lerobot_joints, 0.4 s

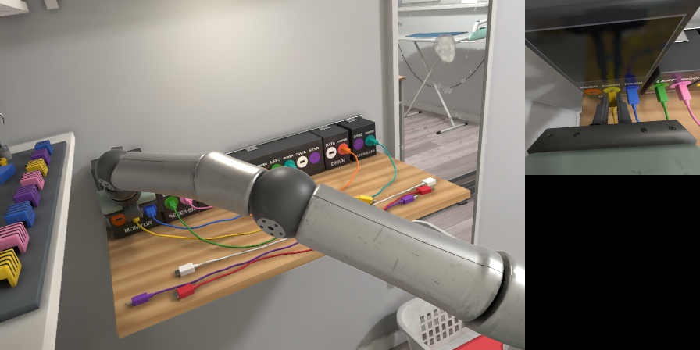R joints -28 60 -25 36 -6 53 43, 841 198 66, 63 -22 -75, -33 -94 0, 14. Torso joints 460. Base. Camera -17 473 482, 72 -57 -40, -66 -73 -15
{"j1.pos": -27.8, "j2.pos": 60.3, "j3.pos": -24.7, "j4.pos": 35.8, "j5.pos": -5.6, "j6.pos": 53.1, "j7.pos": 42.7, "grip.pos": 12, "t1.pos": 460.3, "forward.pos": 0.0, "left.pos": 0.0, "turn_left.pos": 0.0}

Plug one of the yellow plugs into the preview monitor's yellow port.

{"j1.pos": -27.0, "j2.pos": 62.6, "j3.pos": -25.4, "j4.pos": 32.9, "j5.pos": -6.1, "j6.pos": 51.8, "j7.pos": 43.5, "grip.pos": 0, "t1.pos": 460.3, "forward.pos": 0.0, "left.pos": 0.0, "turn_left.pos": 0.0}
